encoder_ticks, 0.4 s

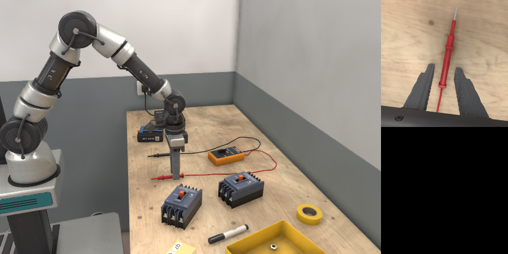R joints 7 28 0 109 0 43 -2, 484 -53 23, 0 0 -100, 8 100 0, 36. Torso joints 196. Camera 258 -973 617, 27 88 -40, 96 -29 0
2127,2369,2054,3285,2043,2539,2027,36,196

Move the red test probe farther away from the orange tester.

2126,2388,2054,3289,2042,2516,2025,36,196
